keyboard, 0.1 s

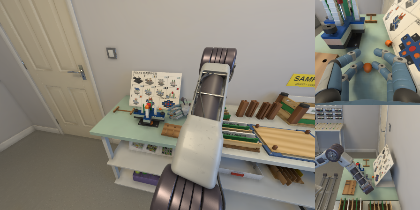R 94 481 679, -89 44 12, 13 -1 99, 29, tips 18 -23 147, 18 23 146, -18 18 147, -18 -18 148. Base. Head -52 31. Camera 511, 0 51 86, 100 0 0

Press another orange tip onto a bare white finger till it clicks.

> d3 r4 middle 0 2 -1 ring 0 -7 0
